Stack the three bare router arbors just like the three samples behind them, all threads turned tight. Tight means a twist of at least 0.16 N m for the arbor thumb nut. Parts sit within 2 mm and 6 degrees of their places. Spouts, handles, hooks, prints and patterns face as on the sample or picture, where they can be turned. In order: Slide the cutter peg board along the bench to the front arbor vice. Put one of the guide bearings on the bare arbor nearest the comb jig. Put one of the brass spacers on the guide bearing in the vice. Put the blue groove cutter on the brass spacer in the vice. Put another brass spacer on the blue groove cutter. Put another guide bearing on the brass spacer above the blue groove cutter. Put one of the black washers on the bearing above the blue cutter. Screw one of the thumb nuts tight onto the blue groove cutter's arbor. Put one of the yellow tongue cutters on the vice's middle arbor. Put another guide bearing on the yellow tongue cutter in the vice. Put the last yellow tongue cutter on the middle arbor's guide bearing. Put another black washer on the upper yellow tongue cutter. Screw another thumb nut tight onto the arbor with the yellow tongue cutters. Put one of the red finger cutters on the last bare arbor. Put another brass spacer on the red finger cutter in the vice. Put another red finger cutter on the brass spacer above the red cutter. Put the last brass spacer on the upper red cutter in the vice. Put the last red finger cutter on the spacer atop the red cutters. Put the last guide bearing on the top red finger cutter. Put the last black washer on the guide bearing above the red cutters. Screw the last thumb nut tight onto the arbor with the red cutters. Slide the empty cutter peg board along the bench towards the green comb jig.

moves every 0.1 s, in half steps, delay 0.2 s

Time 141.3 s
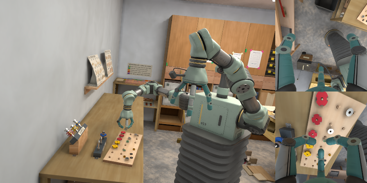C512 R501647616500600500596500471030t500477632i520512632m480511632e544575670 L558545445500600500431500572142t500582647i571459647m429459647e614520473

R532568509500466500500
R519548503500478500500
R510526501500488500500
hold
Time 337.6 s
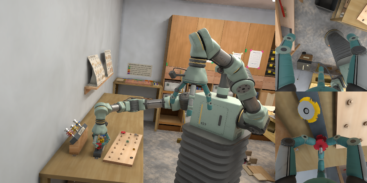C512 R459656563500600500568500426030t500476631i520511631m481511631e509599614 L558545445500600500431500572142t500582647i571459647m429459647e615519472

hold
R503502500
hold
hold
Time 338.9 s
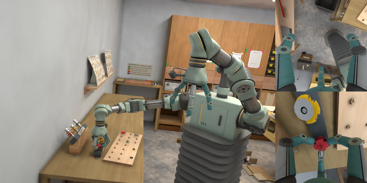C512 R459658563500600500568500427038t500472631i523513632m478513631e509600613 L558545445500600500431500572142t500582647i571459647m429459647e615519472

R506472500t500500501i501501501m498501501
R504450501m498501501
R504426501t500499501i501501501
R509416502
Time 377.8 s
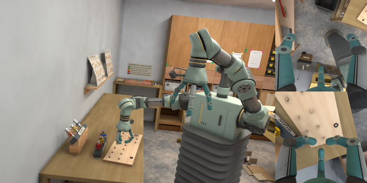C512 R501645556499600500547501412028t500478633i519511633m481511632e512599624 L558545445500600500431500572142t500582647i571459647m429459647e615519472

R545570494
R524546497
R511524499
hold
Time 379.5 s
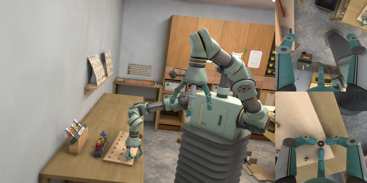C512 R512667554500600500547500412028t500478633i519511632m481511632e516611624 L558545445500600500431500572142t500582647i571459647m429459647e615519472

hold
Rt500505500i496498500m504498500
hold
Rm504498500
Rt500503500i496498500m504498500
Rt500503500i496498500m504498500
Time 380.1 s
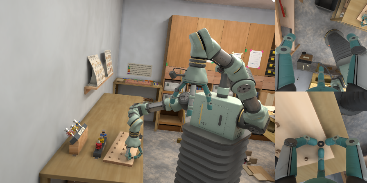C512 R512667554500600500547500412021t500482632i516509632m484509632e516611624 L558545445500600500431500572142t500582647i571459647m429459647e615519472

Rm504498501
Rt500503501i496498501m503498501
Rt500499500i500500501m499500500
R503500503500498500500t500501499i498498498m502498498
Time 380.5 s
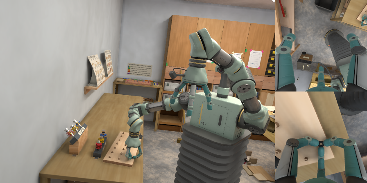C512 R512667554500600500547500412014t500485632i513508632m488507633e516611624 L558545445500600500431500572142t500582647i571459647m429459647e615519472

Rt500502498i497498497m504498497
R503494503i496498498
R503484503500500500500t500503499
R501462501m504497498
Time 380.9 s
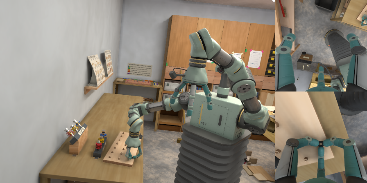C512 R512667554500600500548500412013t500485632i512507632m488507632e516611624 L558545445500600500431500572142t500582647i571459647m429459647e615519472

R500432500i497498498
R487404502
R466388505
R438392509
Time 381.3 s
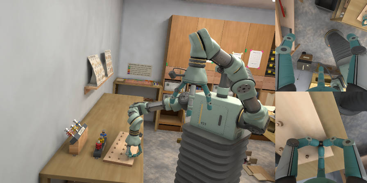C512 R512661554500600500547500412013t500485633i512507632m488507632e514607624 L558545445500600500431500572142t500582647i571459647m429459647e615519472

R410408514
R388430518
R372452520
R365472522
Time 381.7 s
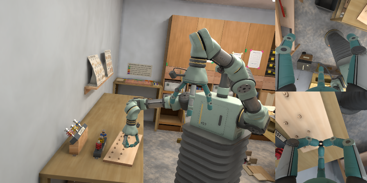C512 R502646556500600500547500412013t500485633i512507632m488507632e512598625 L558545445500600500431500572142t500582647i571459647m429459647e615519472

R361484521
R361492521
R364496521
R378502520
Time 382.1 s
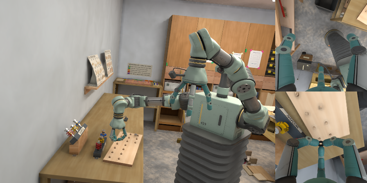C512 R481641559501600500547500412013t500485633i512507632m488507632e510593622 L558545445500600500431500572142t500582647i571459647m429459647e615519472

R406510516
R438514512
R469510505
hold
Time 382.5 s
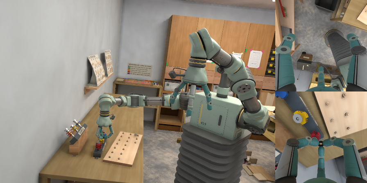C512 R462642562501600500547499412013t500485633i512507632m488507632e508592615 L558545445500600500431500572142t500582647i571459647m429459647e615519472

hold
hold
hold
hold
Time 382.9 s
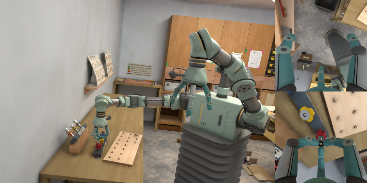C512 R459643563500600500547500412013t500485633i512507632m488507632e507592614 L558545445500600500431500572142t500582647i571459647m429459647e616519472

R504500501
R504502501
R504506501
R504508501
R504510498
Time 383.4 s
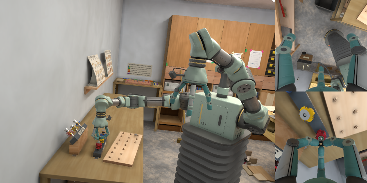C512 R459644563500600500547500412013t500485633i512507632m488507632e507592614 L558545445500600500431500572142t500582647i571459647m429459647e615519472

R504512498
R504512498
R503512500
R504510501
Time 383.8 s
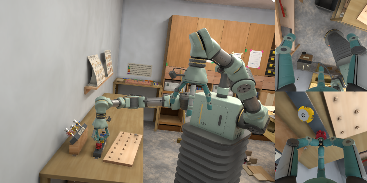C512 R459647563500600500547500412013t500485633i512507632m488507632e508593614 L558545445500600500431500572142t500582647i571459647m429459647e615519472

R503510500
R503510500t500503498m503496498
R503510500
R504508501
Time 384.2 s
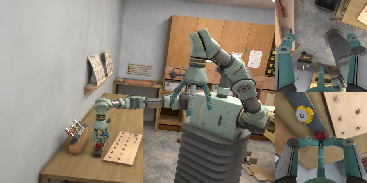C512 R459649563500600500547500412013t500485633i512507632m488507632e508595614 L558545445500600500431500572142t500582647i571459647m429459647e615519472

hold
hold
R503498500
hold
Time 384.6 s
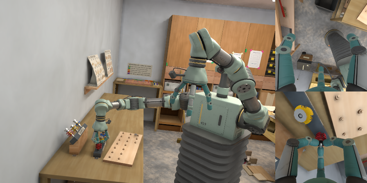C512 R459650563500600500547500412013t500485633i512507632m487506633e508595614 L558545445500600500431500572142t500582647i571459647m429459647e615519472

hold
Rt500502498m503499498
Rt500501499i499500499m501500499
Rt500499500i501500500m499500500
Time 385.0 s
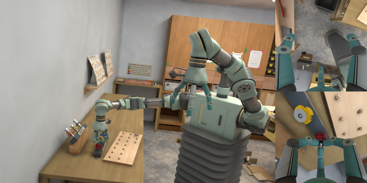C512 R459650563500600500547500412013t500485632i512507632m487506633e508595614 L558545445500600500431500572142t500582647i571459647m429459647e615519472

Rt500498500i502501500m498501500
Rt500496500i503502500m496502500
Rt500492500i507504500m492505500
R504496501i506504500
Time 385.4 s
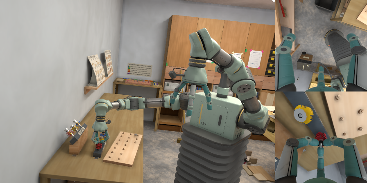C512 R459650563500600500547500412016t500483632i514508632m486507632e508595614 L558545445500600500431500572142t500582647i571459647m429459647e615519472

Rt500496500m496504500
hold
hold
R503494500
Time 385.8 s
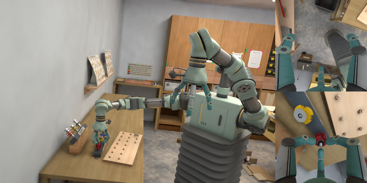C512 R459650563500600500547500412030t500477632i520511632m480511632e508595614 L558545445500600500431500572142t500582647i571459647m429459647e615519472

R503478500
R506460502500498500500
R517448517500490500500
R532450536500480500500
R554464566500468500500
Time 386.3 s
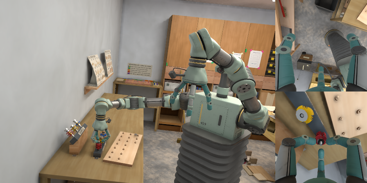C512 R460645564500600500550500413030t500477632i520511632m480512632e508593615 L558545445500600500431500572142t500582647i571459647m429459647e615519472

R572478591500460500500
R586488608500454500500
R592494614500450500500
R595496616500450500500
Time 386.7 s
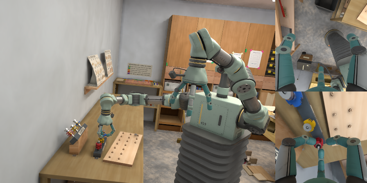C512 R470642577499600500566500425030t500477632i520511632m480512632e512589631 L558545445500600500431500572142t500582647i571459647m429459647e615519472

R595496616500448500500
R595496616500450497500
R595498616500450497500
R595500616500450497500
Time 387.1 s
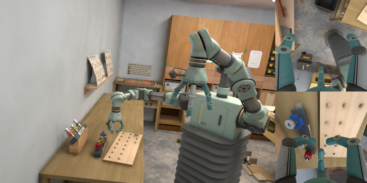C512 R483642593499600500582501443030t500477632i520511632m480512632e524581651 L558545445500600500431500572142t500582647i571459647m429459647e615519472

R595504616500450500500
R595508616500448500500
R595512616500450500500e599418561
R593520615500450497500e598430555
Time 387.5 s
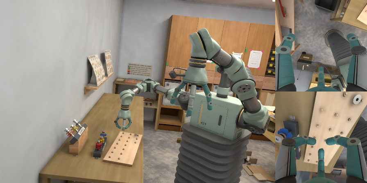C512 R497643611499600500595501468030t500477632i520511632m480512632e539565665 L558545445500600500431500572142t500582647i571459647m429459647e615519472

R590530612499450499500
R584548604500450500500
R577562595500452500500
R558568570500460500500
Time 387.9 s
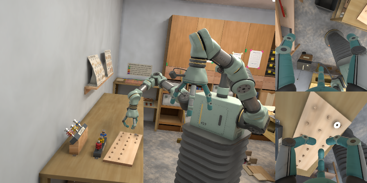C512 R512649630500600500600500498030t500477632i520511632m480512632e554555673 L558545445500600500431500572142t500582647i571459647m429459647e615519472

R538564544500472500500
R520544523500484500500
R509524508
hold
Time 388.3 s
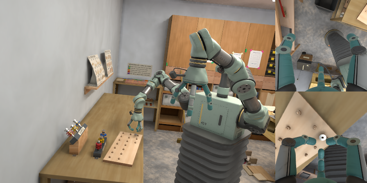C512 R518659637500600500599500513030t500477632i520511632m480512632e558554675 L558545445500600500431500572142t500582647i571459647m429459647e615519472

hold
hold
R503510500
R503522500
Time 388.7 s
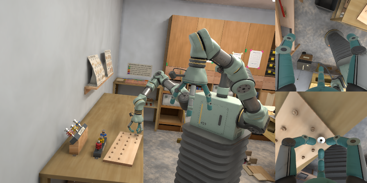C512 R518659637500600500599500514030t500477632i520511632m480512632e557554675 L558545445500600500431500572142t500582647i571459647m429459647e615519472

R501532501
R503534500
R501528501
R503520500
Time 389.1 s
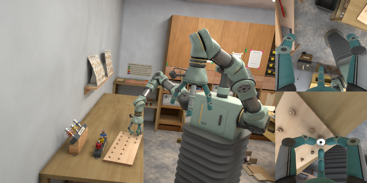C512 R518664638500600500599500514030t500477632i520511632m480512632e555556674 L558545445500600500431500572142t500582647i571459647m429459647e615519472

hold
hold
hold
hold
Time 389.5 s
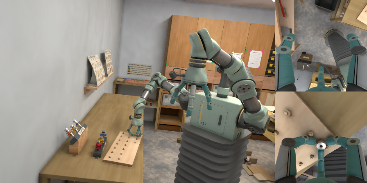C512 R518666637500600500599500514030t500477632i520511632m480512632e553558674 L558545445500600500431500572142t500582647i571459647m429459647e615519472

Rt500506500i496498500m504498500
hold
Ri496498500m504498500
Rt500501500i496498500m504497500
Rt500498500i496497500m500499500
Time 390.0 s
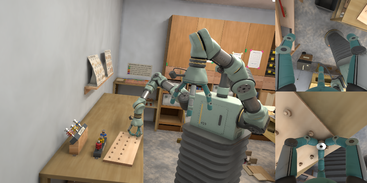C512 R518666637500600500599500514022t500482633i516510633m483510633e553558674 L558545445500600500431500572142t500582647i571459647m429459647e615519472

Rt500501499i498498499m502498499
Rt500505497i494496495m507496495
Rt500509495i491495492m511495492
R503492500t500506496i493496494m509496494
R503480500t500505497i493497496m508496496
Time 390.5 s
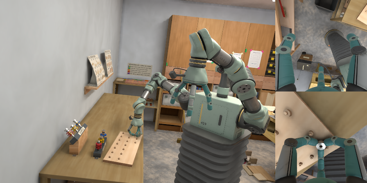C512 R518666638500600500599500514019t500482632i515508632m485508632e553558674 L558545445500600500431500572142t500582647i571459647m429459647e615519472

R501456499500494500500m507496496
R501428496500486500500e529472507
R489406482500474500500i493496496
R474398463500462500500
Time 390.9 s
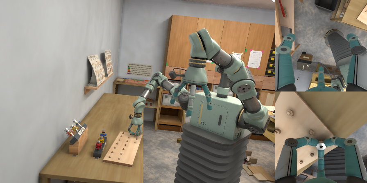C512 R518662637500600500599500516019t500482631i515508632m485508632e556555674 L558545445500600500431500572142t500582647i571459647m429459647e615519472

R457406440500454500500
R443422420500448500500
R432440408500448500500t500506496i491495494m509495494
R426456400500448500500t500507496i490494493m511494493
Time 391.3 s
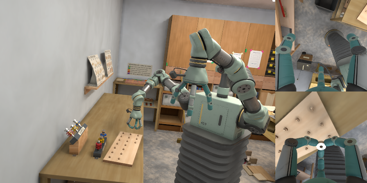C512 R512647630500600500593500537019t500482631i515508632m485508632e555551673 L559545445500600500431500572142t500582647i571459647m429459647e615519472

R423470397500448500500
R423480394500448500500t500507496
R424486393500448500500i489494493
R424492393499448501500
